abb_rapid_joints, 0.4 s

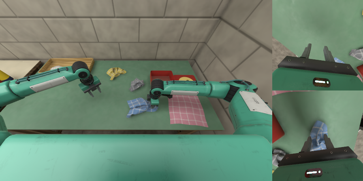R joints 66 38 -93 119 64 -84 -7, 440 -116 48, 1 0 -100, -100 0 -1, 44. L joints 68 60 -80 120 77 -88 -79, 480 282 133, -1 0 -100, 67 -75 0, 45. Torso joints 679. Base. Head 0 54. Camera 128 1 660, 58 0 -81, 0 -100 0
T_ROB_R: MoveAbsJ [66.1,37.7,-92.9,118.6,64.4,-83.9,-7.1], vmax, fine, tool0;
T_ROB_R: g_MoveTo 44.0;
T_ROB_L: MoveAbsJ [68.3,60.5,-79.9,120.1,76.6,-87.6,-79.2], vmax, fine, tool0;
T_ROB_L: g_MoveTo 45.0;
Set_torso [679.4];
Set_base [0.0,0.0,0.0];
Set_head [0.1,54.3];

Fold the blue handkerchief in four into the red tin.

T_ROB_R: MoveAbsJ [67.7,37.7,-92.7,119.9,65.9,-84.8,-4.6], vmax, fine, tool0;
T_ROB_L: MoveAbsJ [68.1,57.2,-80.4,119.4,76.1,-88.2,-79.9], vmax, fine, tool0;
Set_base [0.0,0.2,0.0];
